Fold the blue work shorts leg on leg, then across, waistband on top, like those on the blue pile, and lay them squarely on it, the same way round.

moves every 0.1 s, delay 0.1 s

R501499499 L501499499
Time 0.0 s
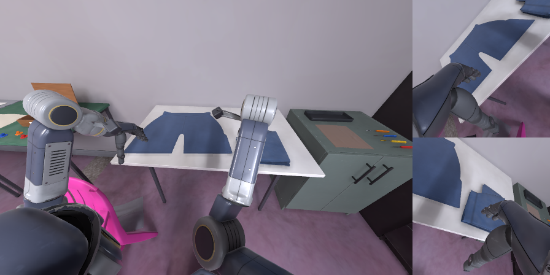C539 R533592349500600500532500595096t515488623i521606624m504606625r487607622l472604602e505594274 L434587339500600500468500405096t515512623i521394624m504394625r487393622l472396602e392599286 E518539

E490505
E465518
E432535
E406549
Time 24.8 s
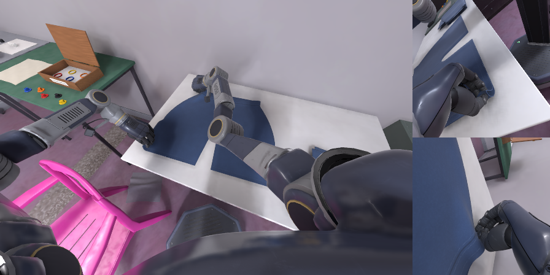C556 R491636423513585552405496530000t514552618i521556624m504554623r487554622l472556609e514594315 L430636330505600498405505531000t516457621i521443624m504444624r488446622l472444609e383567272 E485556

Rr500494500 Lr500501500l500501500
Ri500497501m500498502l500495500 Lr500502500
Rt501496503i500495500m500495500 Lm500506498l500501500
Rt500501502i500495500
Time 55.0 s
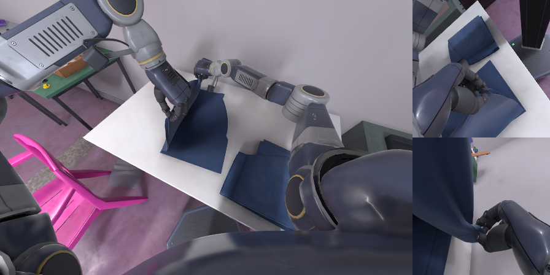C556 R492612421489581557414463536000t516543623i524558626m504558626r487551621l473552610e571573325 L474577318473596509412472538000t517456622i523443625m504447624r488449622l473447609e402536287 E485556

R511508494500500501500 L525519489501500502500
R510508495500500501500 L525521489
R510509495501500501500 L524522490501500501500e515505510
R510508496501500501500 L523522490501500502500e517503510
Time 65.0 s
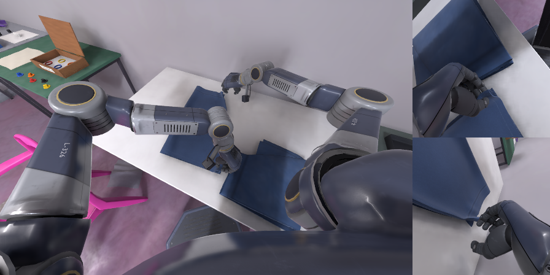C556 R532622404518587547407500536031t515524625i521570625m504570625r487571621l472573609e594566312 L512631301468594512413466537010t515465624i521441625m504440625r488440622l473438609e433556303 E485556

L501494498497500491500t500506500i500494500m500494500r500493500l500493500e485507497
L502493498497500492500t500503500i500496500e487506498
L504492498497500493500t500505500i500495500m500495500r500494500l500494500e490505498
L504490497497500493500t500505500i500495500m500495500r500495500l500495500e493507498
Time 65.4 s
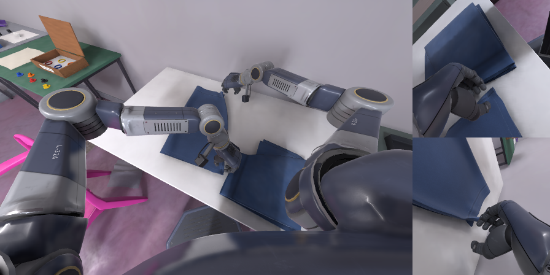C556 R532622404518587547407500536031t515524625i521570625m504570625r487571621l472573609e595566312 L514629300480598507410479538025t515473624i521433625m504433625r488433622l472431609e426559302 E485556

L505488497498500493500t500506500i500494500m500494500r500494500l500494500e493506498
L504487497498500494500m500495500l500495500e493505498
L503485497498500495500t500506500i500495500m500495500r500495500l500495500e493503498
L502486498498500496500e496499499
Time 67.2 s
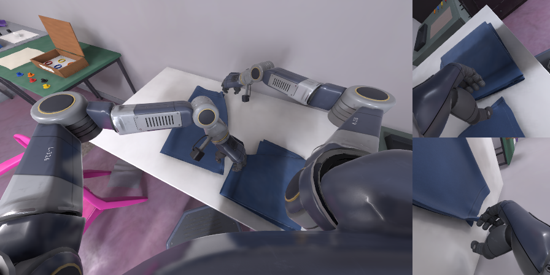C556 R532622404518587547407500536031t515524625i521570625m504570625r487571621l472573609e594565312 L517620299492600502408492539044t514483624i521424625m504424625r488424622l472422609e422561301 E485556

R500479498e499483501 L500481498e500483500
R500475498e499481501 L500476498e500481500
R500474499e498479501 L500475499e500478500
R499477499e498479502 L499478499e499478500
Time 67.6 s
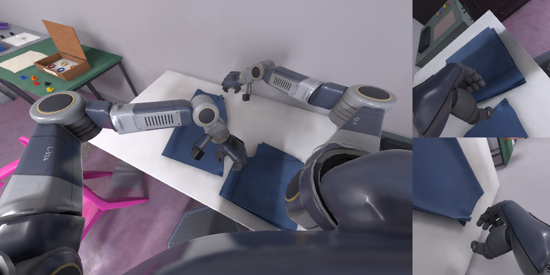C556 R532621404518587547407500536031t515524625i521570625m504570625r487571621l472573609e595564312 L517619299492600502408492539044t514483624i521424625m504424625r488424622l472422609e422560301 E485556

R499481499e498482502 L499481499e499482500
R499482499e498485501 L499482499e499484500
R499480499e498483501 L499481499e500482500
R499478498e498480501 L499479499e500479500
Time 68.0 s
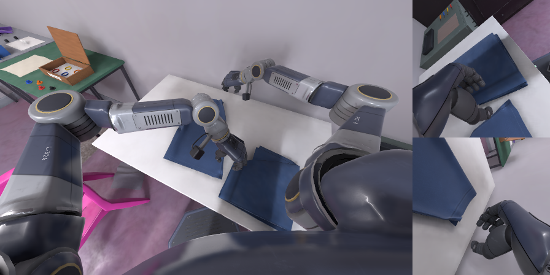C556 R532620404518587547407500536031t515524625i521570625m504570625r487571621l472573609e595564312 L517619299492600502408492539044t514483624i521424625m504424625r488424622l472422609e422560301 E485556

R499477498e499479501 L499478498e500479499
R500480498e498481501 L500480498e500482500
R500479499e498481501 L500479499e500481500
R499478499e498480502 L499479499e500479500
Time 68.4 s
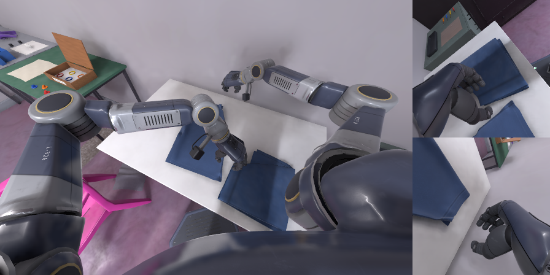C556 R532620404518587547407500536031t515524625i521570625m504570625r487571621l472573609e595564312 L517619299492600502408492539044t514483624i521424625m504424625r488424622l472422609e422560301 E485556

R499481499e498483502 L499482499e499482500
R499484498e498486501 L499484499e500486500
R499485498e498485501 L499486499e500485500
R499490499 L500491498e500488500
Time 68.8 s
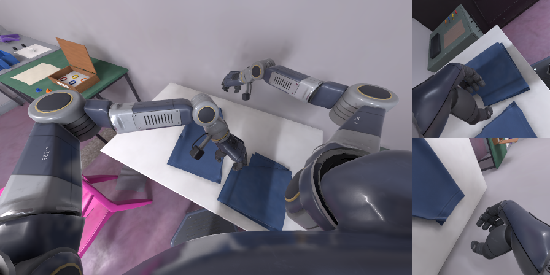C556 R532620404518587547407500536031t515524625i521570625m504570625r487571621l472573609e595564312 L517619299492600502408492539044t514483624i521424625m504424625r488424622l472422609e422560301 E485556

R499496499 L500496498
hold
hold
hold
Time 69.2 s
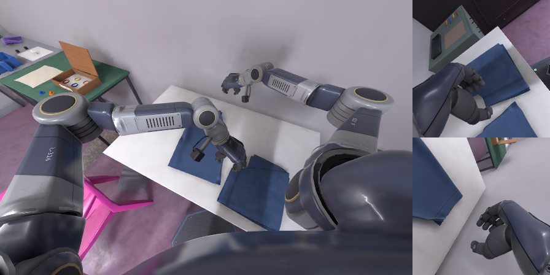C556 R532623404518587547407500536031t515524625i521570625m504570625r487571621l472573609e594565312 L517621299492600502408492539044t514483624i521424625m504424625r488424622l472422609e422561301 E485556

hold
R500499493499502501500t500498500i500501500m500501500r500501500l500501500 L492500505501497499500i500499500m500499500r500499500l500499500
R500501488499505502500t500497500i500503500m500502500r500502500l500502500 L484502511501495499500t501501500i500498500m500498500r500498500l500498500
R499502485499506502500l500502500 L480503514500493500500
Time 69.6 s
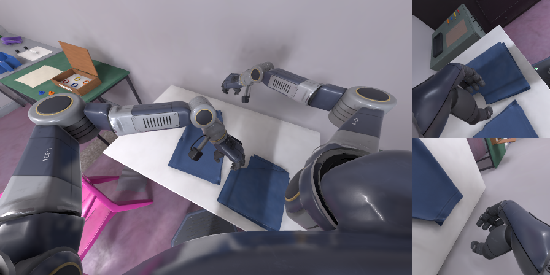C556 R532623403518587545408499538033t515523625i521570625m504571625r487572621l472573609e595565311 L515621301493600503407492536044t515483624i521424625m504424625r488423622l472421609e420561300 E485556

R499503484499507502500t500498500i500503500m500502500r500502500l500503500 L479503516500492500500t500502500i500498500m500498500r500498500l500498500
R499504483499508502500 L479504518500492499500e482502492
R499504482499508503500t500498500i500502500m500502500r500502500l500502500 L478505519501492499500t500502500i500498500r500498500e483499492
R499504481498509503500 L476505520501491500500m500499500
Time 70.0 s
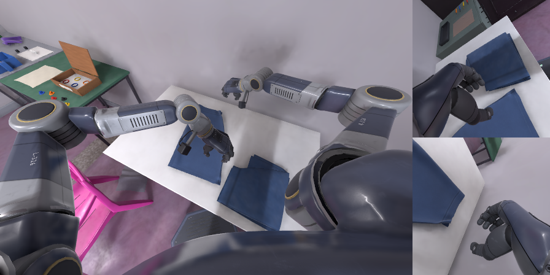C556 R532625396519589542412496548038t515521625i521574625m504573625r487574622l472576609e598562309 L506623309494600502403493525048t515485624i521422625m504421625r488421622l472419609e412563297 E485556

R499505480498510503500t500497500i500502500m500503500r501502500l500502500 L476505521500490500500t500502500m500498500l500498500
R498506480498510504500m500502500e504501495 L475505522500489499500r500499500e491504494
R497507479498510504500t500497500i500502500m500502500r500502500l500503500 L475507522501489499500t500502500i500498500r500499500
R498507479498511504500l500502500 L475508522501488499500
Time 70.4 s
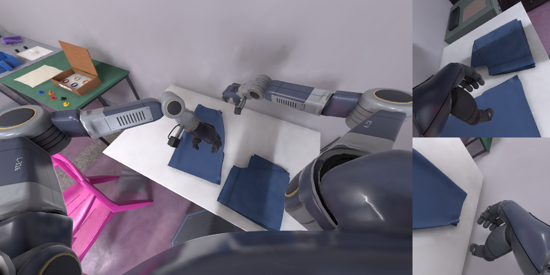C556 R532627387520591537421493561043t515518625i521576625m504576625r488576622l472578609e601562306 L496625319494600501401494509051t515486624i521421625m504420625r488420622l472417609e404563293 E485556

R497508479497512504500t500498500i500502500m500502500r500502500l500502500 L475509522501488500500m500499500r500498500l500499500
R497508479497512504500r500502500 L475508523501488500500t500501500
R497509479498512504500t500498500i500502500m500502500r500503500l500502500 L476509524501487499500t500502500i500499500m500498500r500498500l501498500e490503492
R497509479498512504500m500502500r500502500 L478510523501487499500
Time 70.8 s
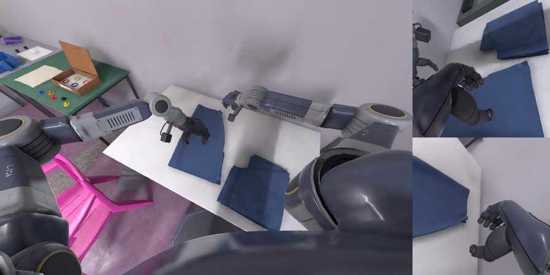C556 R531631378520593530433491574047t515516625i521578625m504578625r488578621l472580609e603570302 L485630330495600501401495491054t515488624i521419625m504419625r488418622l472416609e398566288 E485556

R496509480498513504500t500497500i500502500m500502500r500502500l500502500 L478510523501487499500t500502500i500498500m500498500r500498500l500498500
R495510480498513504500e497520496 L479511522500486499500r500499500l500499500
R496511480497513505500t501498500i500503500m500502500r500502500l500502500e496519496 L481512521500486500500i500498500m500498500r500498500l500499500
R496512481497513505500i500502500 L483512520501487500500t500501500r500499500
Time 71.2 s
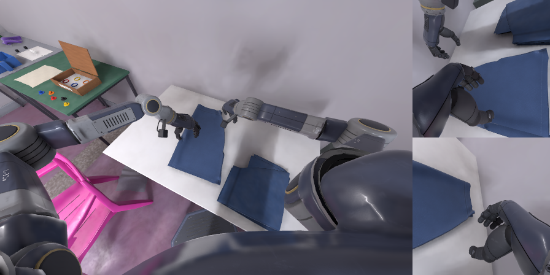C556 R529636369519596523450489586051t514513625i521580625m504580626r487580621l472582609e603580299 L476635340496600500405496470058t515489624i521417625m503417625r488416622l472414609e395568285 E485556

R495512482498513504500t500498500i500503500m500503500r500502500l500503500 L484512520502487499500t500502500i500498500r500498500l500499500
R494512483498512504500t500498500m500502500r500502500 L485513519501486499500r500499500e500505499
R494512483497512504500t500497500i500502500m500502500r500502500l501502500 L487514518501486499500t500502500m501499500r500498500l500498500e503503502
R495513485497512504500r500502500 L490513517501487499500r500499500l500499500e504503503
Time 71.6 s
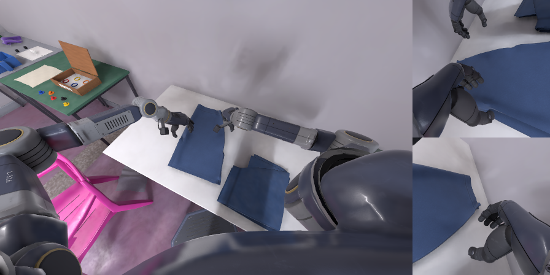C556 R527642362515598516469490594056t515512625i521583625m504583625r487583621l472586609e601590296 L469641350497600500413497451061t515491624i521415625m503416625r487415622l472413609e394570284 E485556

R494513486498512504500t500498500i500502500m500502500r500502500l500502500 L491513516501487499500t500502500i500498500m500498500r500499500l500499500
R494512486498512504500l500501500 L492513515501488500500t500501500r500499500
R494512487498511504500t500498500i500502500m500503500r500502500l500502500 L494513513501488500500t500502500m500498500r500498500l500499500
R494513488498511504500r500502500 L496513512501488499500l500499500
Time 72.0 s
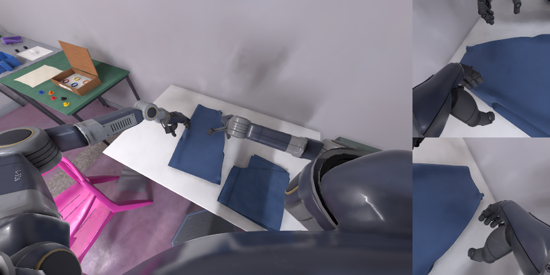C556 R525648356511599510487492599060t515509625i521584625m504584625r487585621l472587609e597598294 L465647357498600500424499435064t515493624i521414625m504414625r487413622l472411609e396572285 E485556

R494512489498511503500t500497500i500502500m500502500r500503500l500502500 L496513511501489499500i500499500m500498500l500499500
R494512490498510503500r500502500e489512500 L497513510501490500500r500499500
R495511491498510503500t500497500i500503500m500502500r500502500l500502500 L499512510501490500500t500502500i500498500r500499500l500499499
R495511492498509503500 L500511508501490499500m500499500e510499508
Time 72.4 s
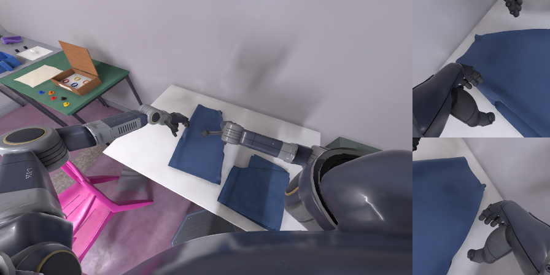C556 R522653351507600505504494600065t515507625i521586625m504587625r487587621l472589609e592605293 L464653362499600501436500423066t515494624i521413625m504412625r487412622l472410609e399573288 E485556

R495510493499508503500t500498500i500502500m500502500r500502500l500502499 L500511507501491499500i500498500m500498500r500498500l500498499
R495509494499508503500 L500510506500492500500
R495509494499507503500t500498500i500502500m500502500r500502500 L501510505500492500500t500502500i500498500r500498500l500495498
R495508495499506502500l500501500 L502508504501493500500m500499500
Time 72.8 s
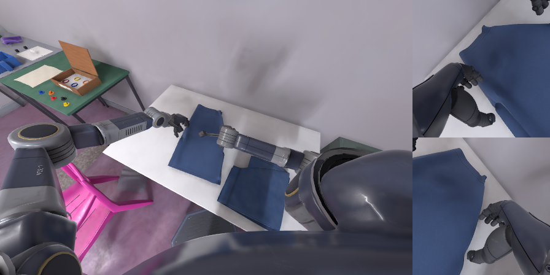C556 R520658349502600502517497598069t515505625i521589625m504589625r487589621l472591608e588610291 L464658366500600501447500415070t515495624i521411625m504410625r487410622l473412610e403573290 E485556

R496507495499505502500l500501500 L502507503501494500500
R498504497499503501500r500501500 L501504501l499496499
hold
L500499499
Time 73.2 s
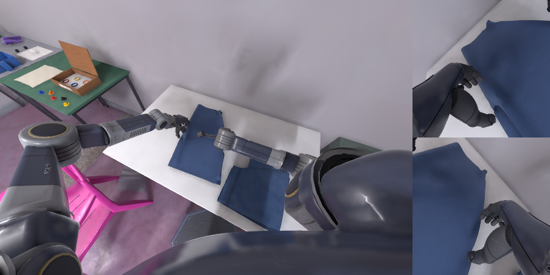C556 R518661347500600501523499597071t515504625i521590625m503590625r487591621l472592608e585613290 L465661368500600501453501411072t515497624i521410625m504410625r487409622l473410609e406574292 E485556

hold
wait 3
R501499499
hold
hold
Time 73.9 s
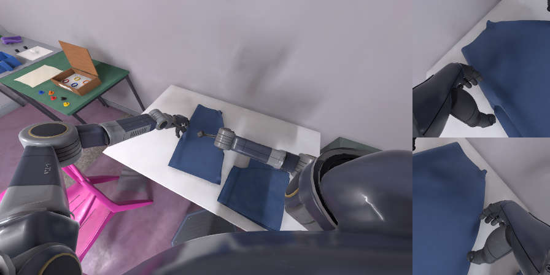C556 R519661348500600501523499597071t515504625i521590625m503590625r487591621l472592608e585613290 L465661368500600502453501412072t515497624i521410625m504410625r487409622l472408608e406574292 E485556

hold
R500504498 L503503498
R500508498 L506507497
R500509499500499500500 L507509496500501500500
R500508499500498500500 L506508496
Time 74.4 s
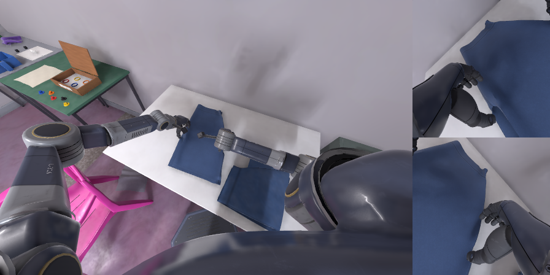C556 R519662347500600501523499597071t515504625i521590625m503590625r487591621l472592608e585614289 L466663367500600502453501412072t515497624i521410625m504410625r487409622l472408608e407575292 E485556

R500508499 L506508496500501500500
R500509499e501499500 L506508496500502500500e506504502
R500509499 L504509497e506504502
R500509499 L501509498
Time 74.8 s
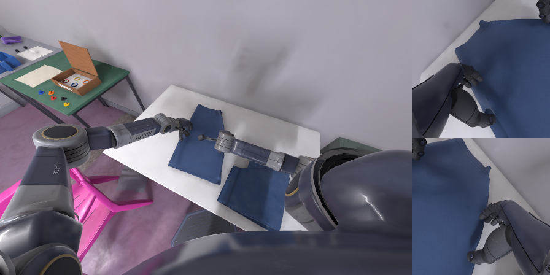C556 R519667347500600501521499598071t515504625i521590625m503590625r487591621l472592608e585614289 L469667366500600501451501413072t515497624i521410625m504410625r487409622l472408608e409578293 E485556

R500508499 L500508498
R500507499 L500507499
R500506499500499500500 L500506499
R500505499 L500505498
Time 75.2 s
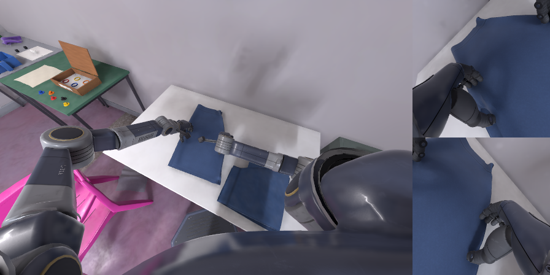C556 R519670347500600501521499598071t515504625i521590625m503590625r487591621l472592608e585615288 L469670366500600501451501413073t515497624i521410625m504410625r487409622l472408608e410580293 E485556

R500504499 L500505499t501499500
R500504499m501502500 L500503499
R500503499 L500502499t500499500
R500502499
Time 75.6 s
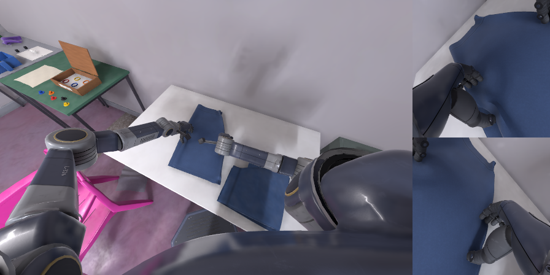C556 R519673347500600501521499598071t515504625i521590625m504589625r487591621l472592608e585615288 L469673366500600501451501413072t515497624i521410625m504410625r487409622l472408608e411582293 E485556

R500502499 L500501498
Rt501500499
Ri499500500
Li499500500
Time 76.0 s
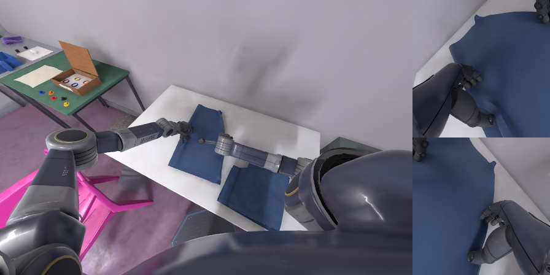C556 R519673348500600501521499598072t515504625i521590625m505590625r487591621l472592608e585615288 L469673366500600502451502413072t515497624i521410625m504410625r487409622l472408608e411582293 E485556

Rm499502500 Li499500501
R500502499 L500502499
R500503499t501502500i500498500m499500500r500498500l500499501 Lt500498500i500502500r500503500l500503501
Rt501502501m500499500 Lt500494501i500504500m500501501r500506500l500506501
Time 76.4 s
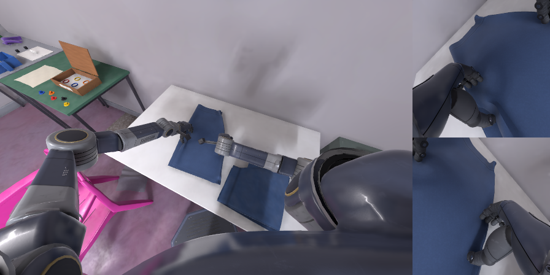C556 R519673348500600501520499598072t515503624i521590625m504590625r487591621l472592608e585615288 L469673367500600502451502413072t515497624i521410626m504410625r487409622l472408608e411582293 E485556

Ri500497500 Lt501488500i500506500m500503500
Rt501502501 Lt501485500i500508500m500504500r500504500
Rt501504500i500496500m500497500r500498500l500498501 Lt501486499i500508500m500504500r500503500l500501500
Rt501508500m500498500r500495500l500495501 Lt500489499i500509500m500505500r500505500l500504500
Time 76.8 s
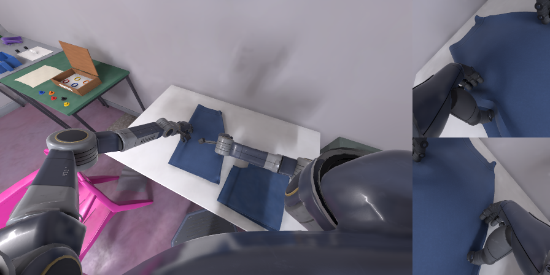C556 R519673348500600501520499598071t514503624i521589625m504589625r487589621l472591608e585615288 L469673367500600502451502413058t516487625i521414626m504413625r487415622l472414609e411582293 E485556

Rt501515500i500493500m500497500r500495500 Lt500494499m500506500r500506500l500506500
Rt501520499i500490500m500495500r500495500l500495500 Lt500498500m500506500r500507500l500507500
Rt501517499m500495500r500496500l500497500 Lt500501500r500505500l500505500
Rt501511499i500492500m500495500r500495500l500495500 Lt500503500i500502499m500501500r500501500l500501500
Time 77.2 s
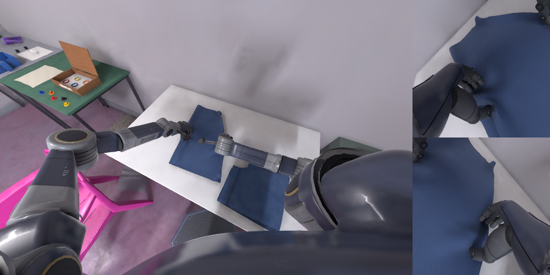C556 R518673348500600501520499598054t515516624i521583625m504585625r487583621l472585609e585615288 L470673367500600502451502413046t516480624i521420626m504419625r487422622l472421609e411582293 E485556

Ri500494500m500495500r500493500l500494500 Lt500507501i500498500m500498501r500495500l500496500
Rt500501500r500493500l500494500 Lt499510501i500495500m500496501r500492500l501493500
Rt500499500m500496500l500495500 Lt499509500m500496500r500493500
Rr500496500l500496500 Lt500507500i500496500m500496500l500497500
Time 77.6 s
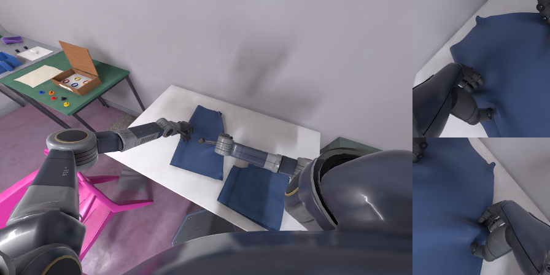C556 R519673348500600501520499598044t515521623i521579625m504580625r487576622l472578610e585615288 L470673367500600502451502413055t515487625i521418625m504418625r487418622l473416609e411582293 E485556

Rt500498501 Lt500505500i500497500m500496500l499497500
Lt500504500i500497500
Rt500498501i500498500 Lt501500500i500499500m500499501r500503500l500502500
Rt500496500i501500500m500500501r500502500l500502500 Lt501493500i500503500m500502500r500506500l500506500
Rt500493500i500503500m500503500r500507500l501507500 Lt501485499i500507500m500504500
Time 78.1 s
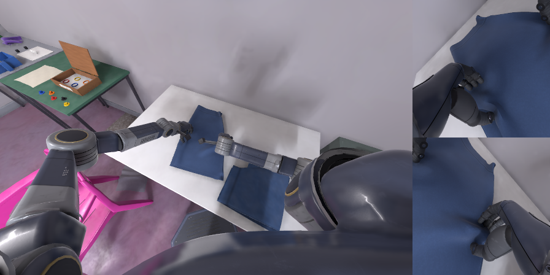C556 R519673348500600501521499598043t515520624i521578625m504578625r487573622l472575609e585615288 L469673367500600502451502413062t515492624i521415625m504415625r487417622l472415609e411582293 E485556

Rt500491500i500504500m500504500r500510500l501509500 Lt501479498i500511500m500505500
Rt500491501i500505500m500504500l500508500 Lt501484498i500509499m500505500r500503500l500502500
Rt500492500m500503500r500505500 Lt500492499i500508499m500506500r500505500l500505500
Ri500503500m500503500 Lt500499500m500506500r500507500l500507500
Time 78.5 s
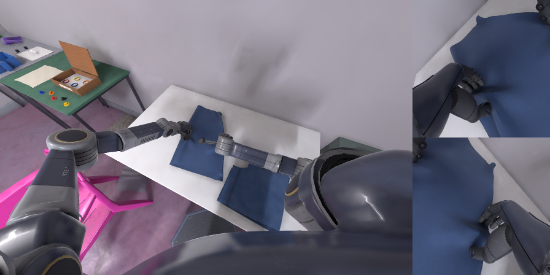C556 R519673348500600501520499598053t515514624i521581625m504582625r487582622l472584610e585615288 L470673367500600502451502413037t516474623i521423625m504420625r487422622l472420609e411582293 E485556

Rt500494500i500503500 Lt499502501i500504500r500506500l500506500
Rt500498501i500500501m500499501r500498500l500498500 Lt499502500r500504500l500504500
Rt500504500i500498500m500499500r500494500l500494500 Lt499505500i500500501m500500501r500499500l500499500
Rt501510500i500495500m500498500 Lt500508500i500496500m500497500r500494500l500494500
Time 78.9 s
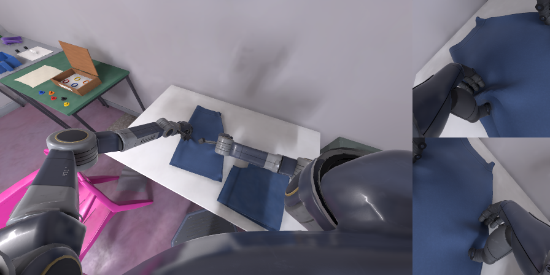C556 R518673348500600501521499598058t515510624i521583626m504583625r487582622l472584610e585615288 L470673367500600502451502413036t515476624i521426625m504424625r487429622l472427609e411582293 E485556

Rt501515499i500493500m500497500 Lt500511501i500494500m500495500r500490500l501492500
Rt501514499m500497500 Li500494500m500495500l501493500
Rt501509499i500495500m500497500r500498500l500498500 Li500494500m500495500l500495500
Rt500504500i500495500m500497500r500496500l500496500 Lt500503500
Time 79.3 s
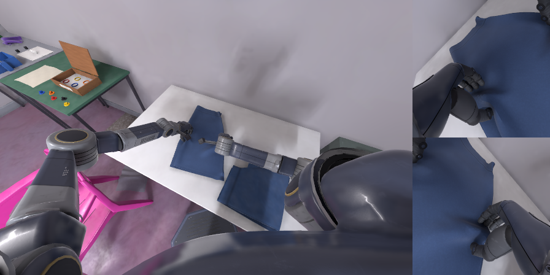C556 R519673348500600501520499598043t515522624i521579626m504580625r487578622l472579610e585615288 L470673367500600502451502413050t515486624i521421625m504420625r487419622l473418609e411582293 E485556

Rt500501500m500497500r500495500l500496500 Li500496500m500497501
Rt500499501l500497500
Rt500499500i500498499 Lt500497500i500501500m500499500r500505500l500505500
Rt500496500i500500499m499500500r500503500l500502500 Lt500492500i500504500m500501500
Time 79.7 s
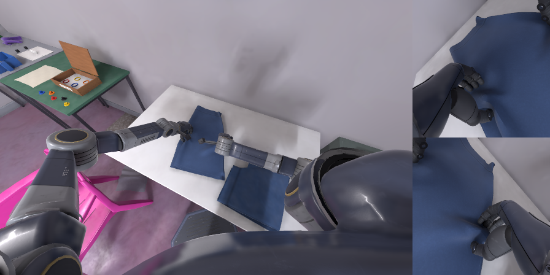C556 R519673348500600501521499598040t516522624i521577626m504578625r487573622l472575610e585615288 L469673367500600502451502413054t515487624i521418625m504418625r487419622l472416609e411582293 E485556

Rt499493500i500502500m500501500r500506500l500506500 Lt500487499i500507500m500503500
Rt499492500r500507500l500507500 Lt501487498i500507500m500503500l500502500
Rt500492501i500502500m500502500 Lt500491499m500503500r500503500l500503500
Rt500493501i500502500 Lt500497500i500504500m500503500r500504500l500504500
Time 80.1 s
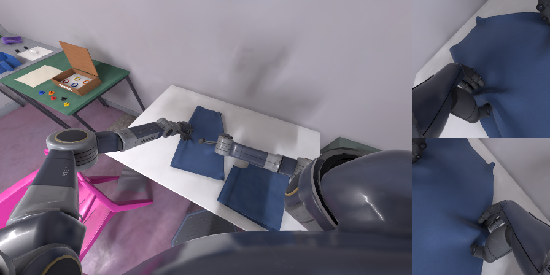C556 R518673348500600501520499598045t515518624i521578625m504578625r487579622l472581610e585615288 L470673367500600502451502413038t516475623i521423625m504421625r487423622l472422609e411582293 E485556

Rt500497501i500500501m500499500r500499500l501498500 Lt500501501
Rt500500501i500500501m500500501r500497500 Lt500505501i500501500r500499500l500499500
Rt500506500i500497500m500499500r500494500l500494500 Lt500508501i500499500m500500501r500496500l500496500
Rt501511499i500495499m500498500 Lt500508500i500498500l500495500
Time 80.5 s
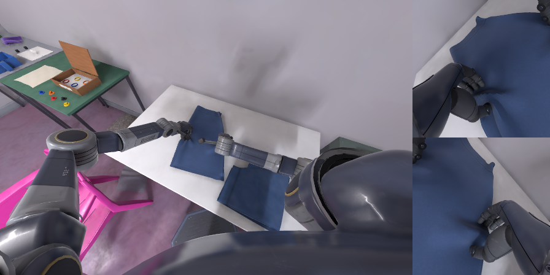C556 R518673348500600501520499598048t515516624i521578626m504579625r487578622l473580610e585615288 L470673367500600502451502413038t515476624i521425625m504423625r487426622l472424609e411582293 E485556

Rt501509499r500496500 Lt500507500
Rt501506500i500497500m500498500r500497500l500498500 Lt500505500i500498500
Rt500502500m500498500r500497500l500497500 Lt500504500r500499500
Rt500501500
